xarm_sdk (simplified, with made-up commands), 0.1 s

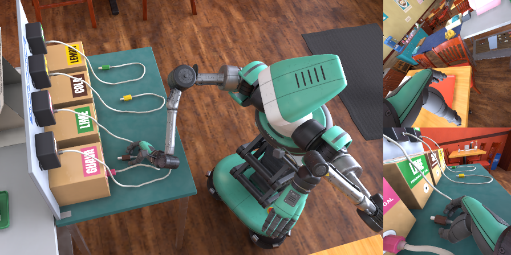R 638 -317 20, 58 -39 -71, -54 -84 3, 37, tips 16 21 125, 24 73 125, 6 72 125, -10 41 66, -21 39 59. L 488 270 320, 0 0 -100, -97 -24 0, 96, tips 15 12 123, 21 -106 124, 4 -106 125, -13 -107 122, -28 -104 102. Base. Camera 1030 405 1457, -40 -39 -83, -77 64 6
right.set_servo_cartesian([638.0, -317.4, 20.1, 177.8, -44.3, -30.8])
right.set_gripper_position(328)
right.move_thumb(15.5, 20.7, 124.6)
right.move_index(23.8, 72.9, 125.0)
right.move_middle(6.4, 72.5, 125.0)
right.move_ring(-10.0, 40.5, 65.8)
right.move_little(-21.2, 39.0, 59.4)
left.set_servo_cartesian([488.1, 269.6, 320.2, 180.0, -0.2, -75.9])
left.set_gripper_position(850)
left.move_thumb(15.1, 12.0, 123.1)
left.move_index(21.1, -105.7, 124.2)
left.move_middle(4.0, -106.2, 125.3)
left.move_ring(-12.5, -106.9, 121.6)
left.move_little(-28.1, -104.4, 102.2)
base.move(0.0, 0.0, 0.0)

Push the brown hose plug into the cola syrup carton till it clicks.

right.set_servo_cartesian([638.9, -318.5, 17.8, 178.0, -44.5, -30.9])
right.set_gripper_position(252)
right.move_thumb(15.5, 25.5, 124.6)
right.move_index(23.8, 69.8, 125.0)
right.move_middle(6.4, 68.4, 125.0)
right.move_ring(-10.1, 40.7, 65.2)
right.move_little(-20.9, 38.9, 59.5)
left.set_servo_cartesian([487.9, 269.6, 320.3, 180.0, -0.3, -75.9])
